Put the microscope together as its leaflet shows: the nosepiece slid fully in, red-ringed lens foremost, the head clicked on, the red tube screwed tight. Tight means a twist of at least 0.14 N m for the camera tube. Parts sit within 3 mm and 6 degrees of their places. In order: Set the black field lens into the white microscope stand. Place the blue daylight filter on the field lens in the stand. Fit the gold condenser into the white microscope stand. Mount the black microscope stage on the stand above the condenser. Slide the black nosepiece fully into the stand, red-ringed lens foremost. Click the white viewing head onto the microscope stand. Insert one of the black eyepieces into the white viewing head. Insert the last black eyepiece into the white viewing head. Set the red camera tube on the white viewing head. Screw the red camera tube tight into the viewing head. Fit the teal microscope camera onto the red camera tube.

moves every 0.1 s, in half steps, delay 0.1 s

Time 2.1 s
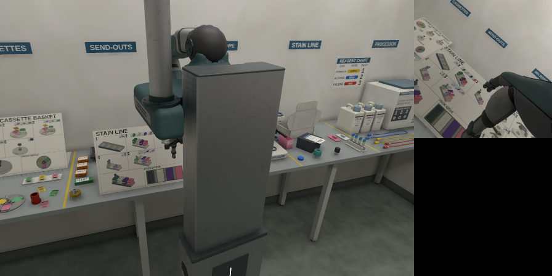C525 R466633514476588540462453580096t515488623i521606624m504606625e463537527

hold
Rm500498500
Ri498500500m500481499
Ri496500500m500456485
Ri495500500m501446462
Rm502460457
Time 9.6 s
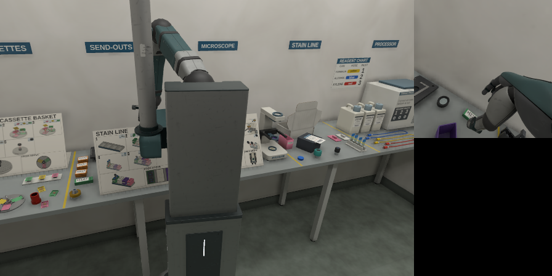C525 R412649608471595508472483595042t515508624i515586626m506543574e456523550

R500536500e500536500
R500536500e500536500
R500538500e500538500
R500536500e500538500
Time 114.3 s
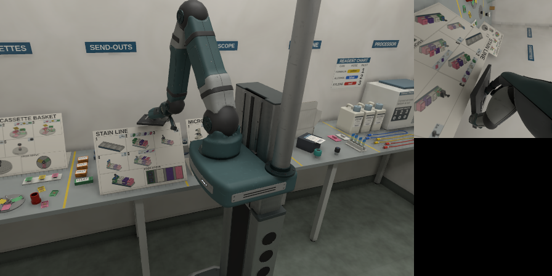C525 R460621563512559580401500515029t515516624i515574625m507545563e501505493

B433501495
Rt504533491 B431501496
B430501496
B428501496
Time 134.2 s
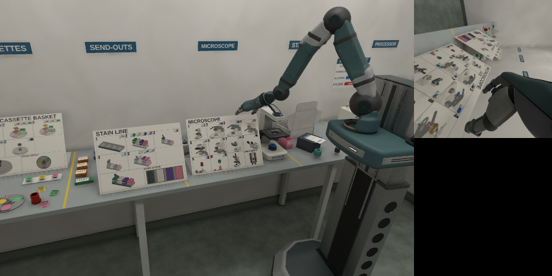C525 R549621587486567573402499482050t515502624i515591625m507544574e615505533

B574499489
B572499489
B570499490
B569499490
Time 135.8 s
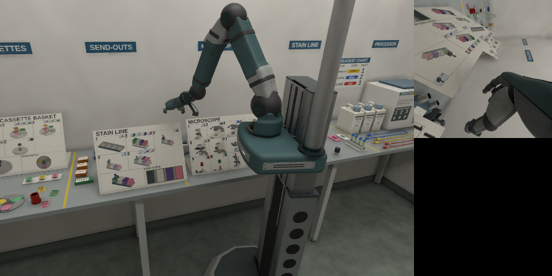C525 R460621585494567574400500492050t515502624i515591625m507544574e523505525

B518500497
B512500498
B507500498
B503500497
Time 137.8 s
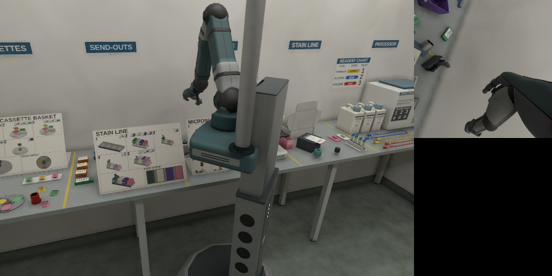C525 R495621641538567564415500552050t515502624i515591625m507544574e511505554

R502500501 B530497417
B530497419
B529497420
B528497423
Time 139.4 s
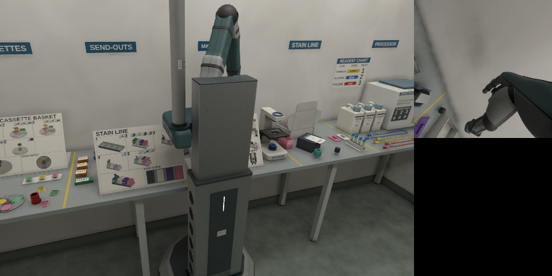C525 R567621662570567525467499594050t515502624i515591625m507544574e525505584

hold
hold
hold
R505518502 B500500500
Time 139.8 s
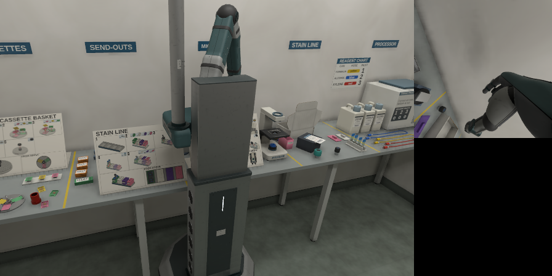C525 R568621662570567525467499594050t515502624i515591625m507544574e525505585

R513540506500502500500
R520564510
R524578513500504500500
R528590513500504500500
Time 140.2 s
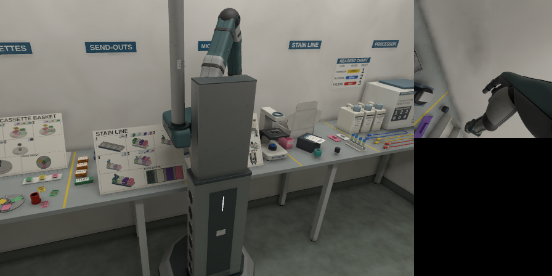C525 R571633664570567523469500595050t515502624i515591625m507544574e531514595

R528594513500504500500
R528598513500504500500
R528594513500504500500
R527584511
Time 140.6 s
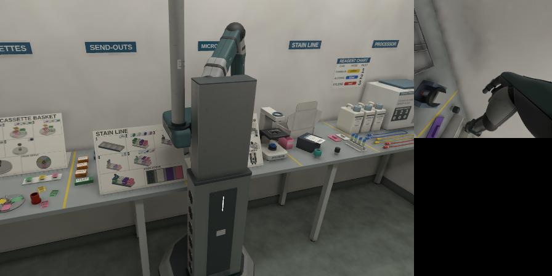C525 R578654667571567521472500596050t515502624i515591625m507544574e540531608

R522572509499502498500
R515552507
R508534506500502500500
R503516503
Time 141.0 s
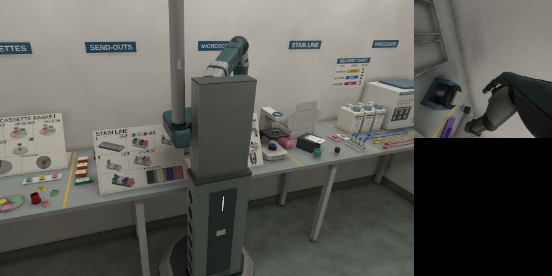C525 R582666669572567520473500596050t515502624i515591625m507544574e544542613

hold
R500500500
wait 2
Rm499497503
Rm499502508
Rm499503509
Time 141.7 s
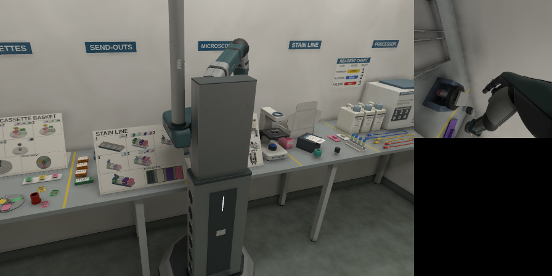C525 R582667669571567520473500596050t515502624i515591625m506542578e544543613

Rm499504509
Rm500505509
Rm500505509
Rm500506509
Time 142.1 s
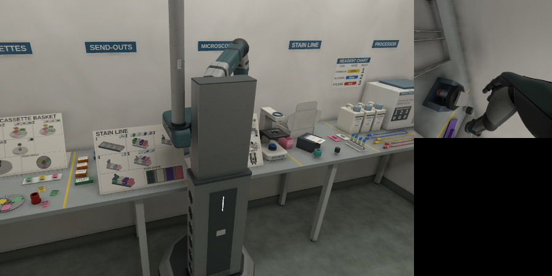C525 R582667669571567520473500596053t515502624i515591625m505549590e544543613

Rm499507508
Rm500508508
Rm500509508
Rm500509507
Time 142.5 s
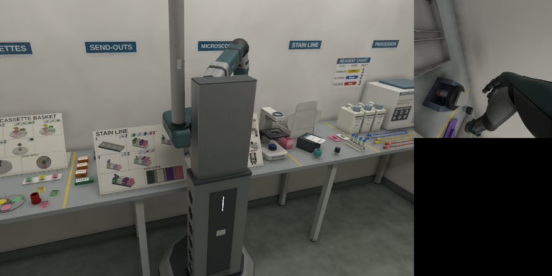C525 R582667669571567520473500596057t515502624i515591625m505556599e544543613

Rm500510507
Rm500495502
Rm500495502
Rm500508505
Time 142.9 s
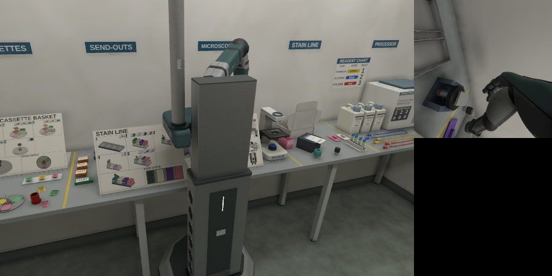C525 R582667669571567520473500596058t515502624i515591626m505559606e544543613

Rm500511506
Rm500512506
Rm500513505
Rm500513504
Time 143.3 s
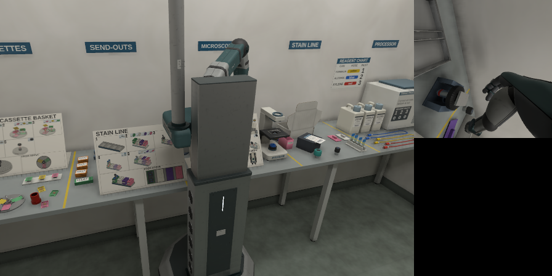C525 R582667669571567520473500596065t515502624i515591625m504572613e544543613

Rm500514503
Rm500510503
Rm500507503
Rm500505503
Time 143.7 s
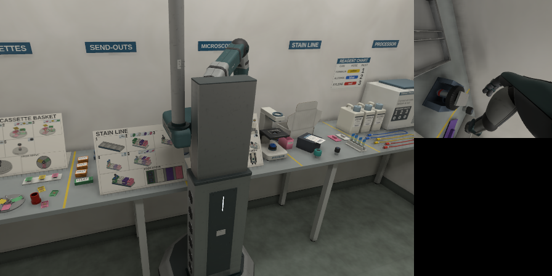C525 R582667669571567520473500596073t515502624i515591626m504588618e544543613

Rm500505502
Rm500505502
R500502500
R497518499m501504502
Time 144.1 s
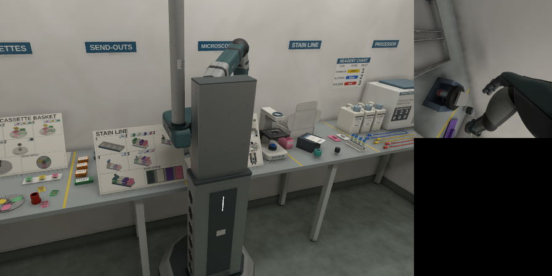C525 R582667669571567520473500596076t515502624i515591626m504594621e544543613

R497534499m501504502
R498540501m500504501
R498540501m500504501
R497538499m500504501
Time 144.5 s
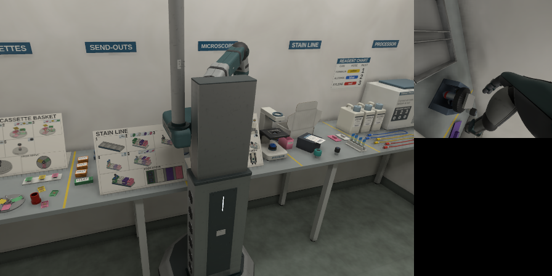C525 R581675669571567520473500596079t515502624i515591626m504600623e546550616

R499536498
R500532500m500503501
R500526500m500503501
R498514501m500503501
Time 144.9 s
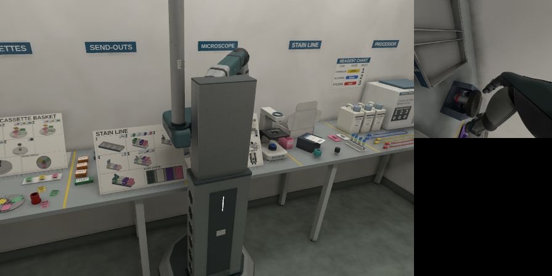C525 R582682668571567520473500596081t515502624i515591625m504604625e547557617

hold
Rm500501500
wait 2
Rt502515500i505489501
Rt502519501
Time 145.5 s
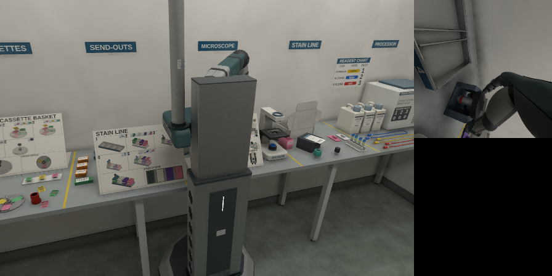C525 R581682668571567520473500596081t515502624i515591626m504606625e547557618

Rt501517501i505495502
R499502498500500500500t501517500i505494502
Rt500519499i504494502
Rt500519498i504493501
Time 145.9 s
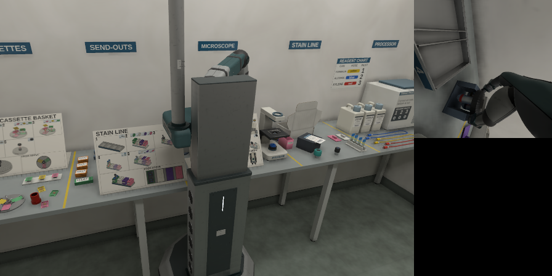C525 R581682668572567520473499596064t516518626i521588628m504606625e547557618

Rt500519498i504491501
Rt501519498
Rt502519498
Rt503519497
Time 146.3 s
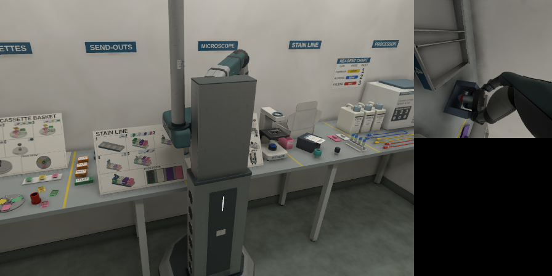C525 R581681668572567521473499596060t512523626i523590628m504606625e547557618

Rt504519497
hold
Rm500508499
Rm500513497
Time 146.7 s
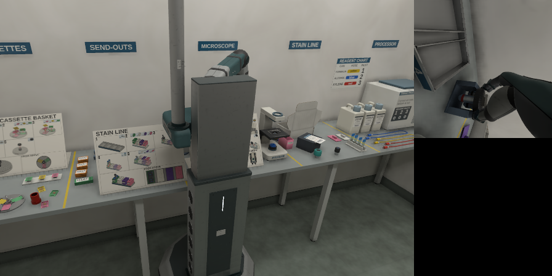C525 R581681668572567521473499596059t512525627i524591628m504606625e547557618

Ri501487501m500513496
Rm500511496
Rm500507498
Rm500505499
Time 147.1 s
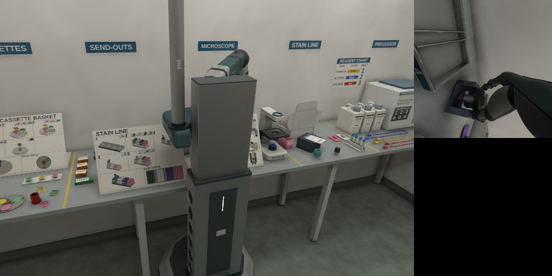C525 R581681668572567521473498596067t512525627i524591628m504623621e547557618

Rm500504499
Rm500504499
Rm500504499
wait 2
R502500499
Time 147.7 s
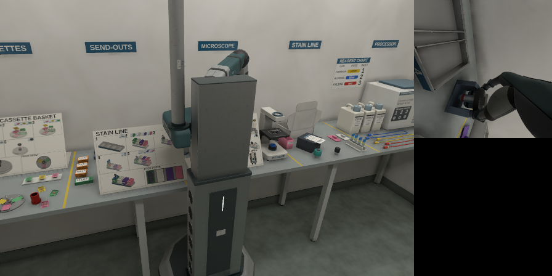C525 R581681669572567521473498596070t512526627i524591628m504630619e547557618

R502492499
R504486501i500486501
R504480499
R502468499t502516497
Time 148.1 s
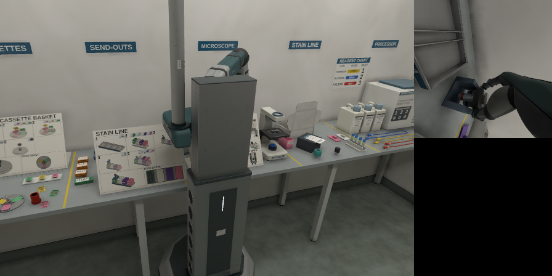C525 R581679669571567520473500596069t514527627i527591628m504630619e546554617

R500458500
R500452500t502517497
R499454498
R500460500
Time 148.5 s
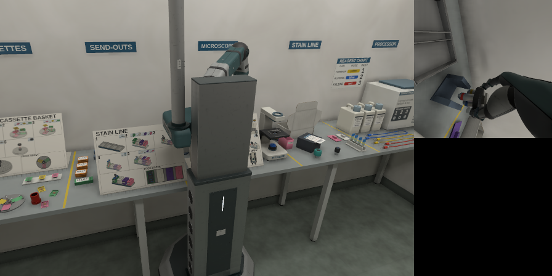C525 R581669668571567520473500596069t514528627i527592628m504630619e545545614

R500472500
R500484500
hold
hold
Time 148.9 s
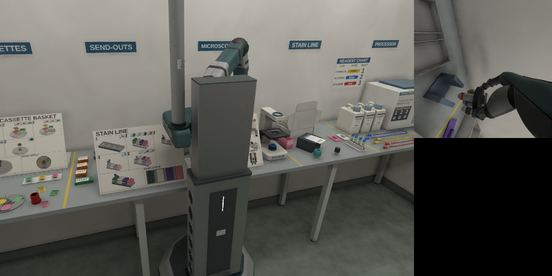C525 R581666668571567520473500596068t514528627i527592628m504630619e544542613

hold
hold
R508482497500502500500
R518460496502504499500
R528438494502506499500
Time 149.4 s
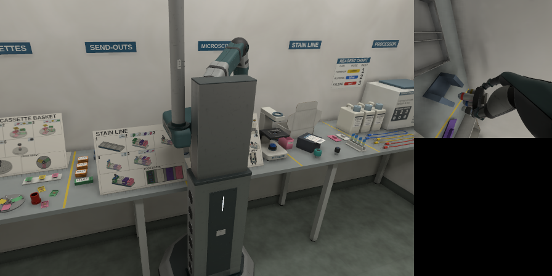C525 R582663668572567519474500597068t514528627i527592628m504630619e544539611

R533426490503508501500
R538416488503510501500
R544410486503510501500
R548408485502510499500
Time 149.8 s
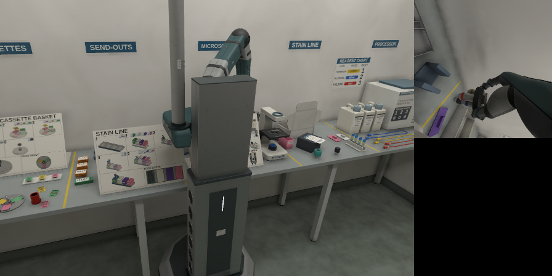C525 R591645666572567516481498598068t514528627i527592628m504630619e543525601

R549410482502510499500
R552414479503512501500
R556418473503514501500
R564426464504516501500
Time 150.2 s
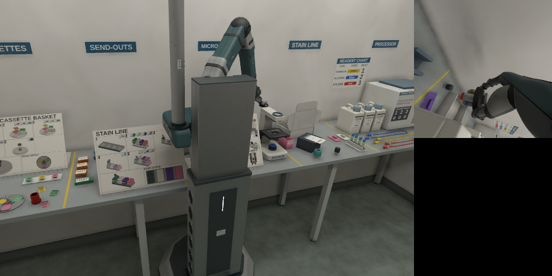C525 R600628662573568511488497599068t514528627i527592628m504630619e541514590

R567436457504518501500
R566446447504520501500
R563452437506520500500
R552458437506518500500
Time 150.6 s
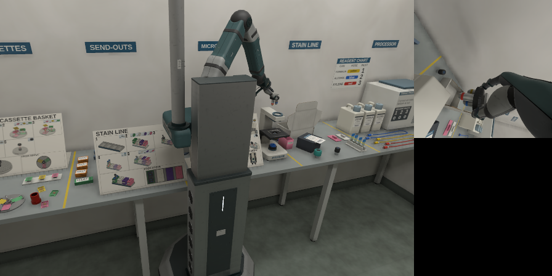C525 R615614651573568503503492600068t514528627i527592628m504630619e541509580

R539466442504514501500
R526478455502510499500
R519484470500508500500
R511492483500504500500
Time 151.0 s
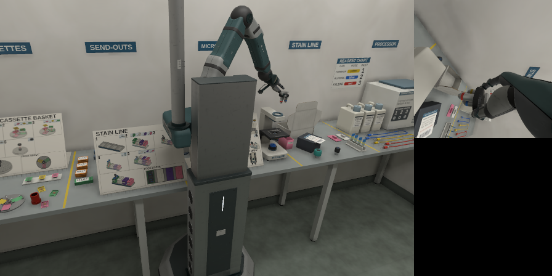C525 R622609641573568498511491599068t514528627i527592628m504630619e540506575

hold
hold
hold
B498500504
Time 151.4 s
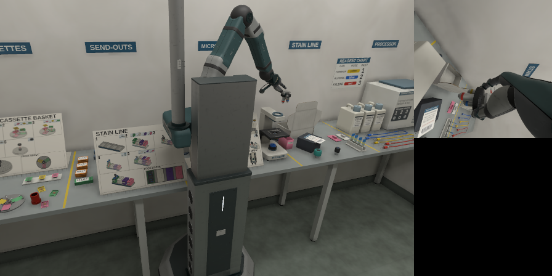C525 R622609640573568498512491599068t514528627i527592628m504630619e540506574

B491500514
R499498498 B482500528
R499496496 B473499543
B465498555
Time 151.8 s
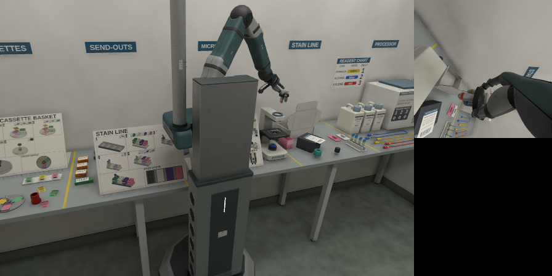C525 R618609641573568502506491599068t514528627i527592628m504630619e539506570

R498498501 B459498564
R498498500 B456497568
B454497572
B454497571
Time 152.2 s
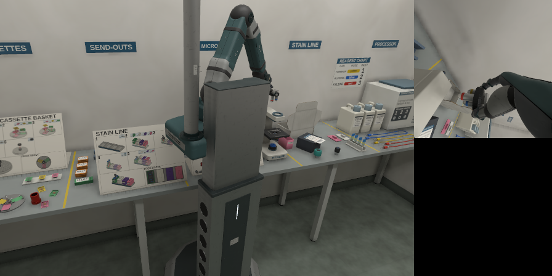C525 R601609644571568516486491599068t514528627i527592628m504630619e539506558

B457497567
B462498560
B469498548
R500500502 B477499536
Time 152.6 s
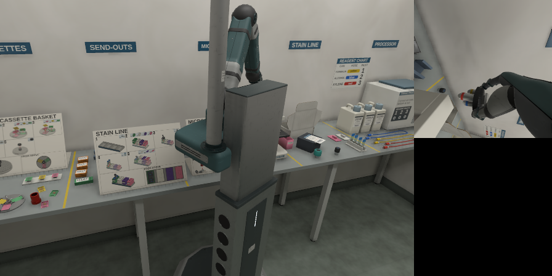C525 R586609643567568530468491594068t514528627i527592628m504630619e541506547

B486499522
B494500508
R500500500 B495500505
B490499510
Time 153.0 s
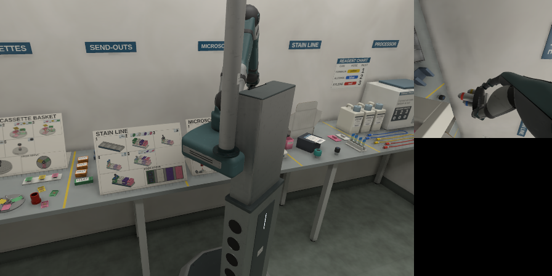C525 R582609642565568533463491592068t514528627i527592628m504630619e542506545

B483499517
R503496496 B475499521
R498498500 B469499526
R498498500 B462499532
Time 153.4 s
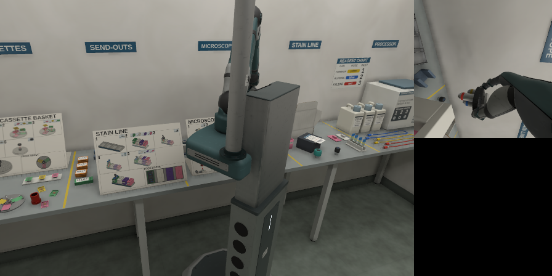C525 R580609639563568537458491590068t514528627i527592628m504630619e546506539

B457498537
B451498543
B447497547
R498498499 B442497551
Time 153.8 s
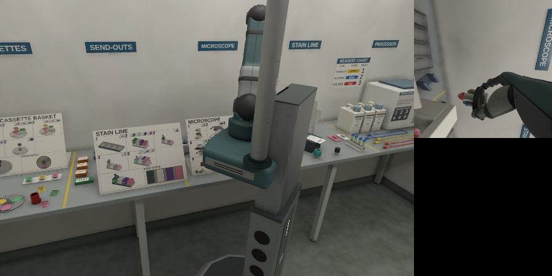C525 R577609630558568545445491583068t514528627i527592628m504630619e557506527

B438497554
B434496557
B431496562
B430496562
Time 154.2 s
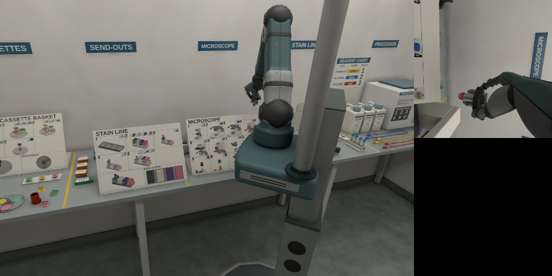C525 R575609618549568555431491572068t514528627i527592628m504630619e573506513

B428496563
B427495566
B427495566
B427495564
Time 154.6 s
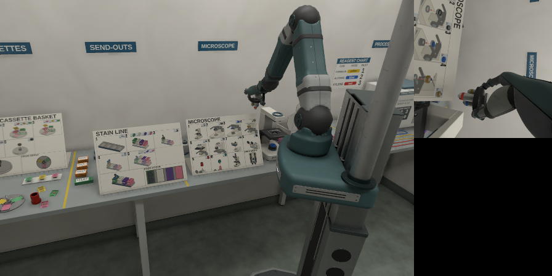C525 R575609606538568562420491559068t514528627i527592628m504630619e594506501

B428495563
B430495562
B433496559
R497500500 B435496556
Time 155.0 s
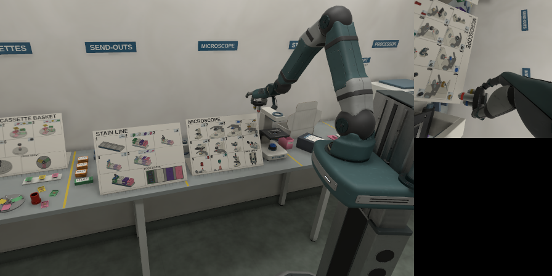C525 R578609592524568569409491541068t514528627i527592628m504630619e617506494

B438496553
B442497549
B447497544
B453498540
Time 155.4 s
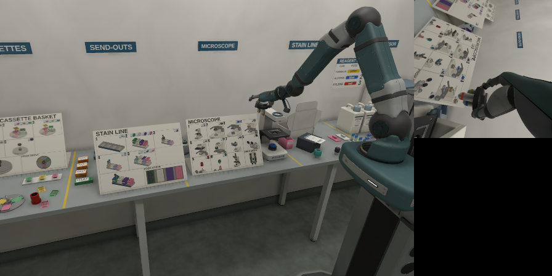C525 R583609582512568572404491526068t514528627i527592628m504630619e636506492

B458498534
B464498529
R500498500 B470499524
B476499516
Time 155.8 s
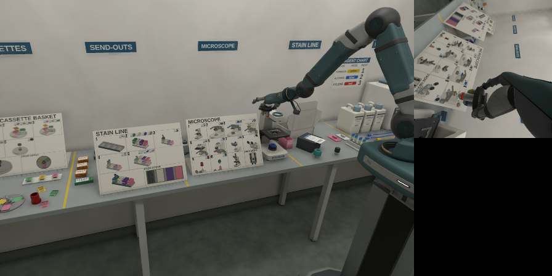C525 R585609576505568573402491516068t514528627i527592628m504630619e648506492

R498500501 B483499510
B490500506
hold
hold
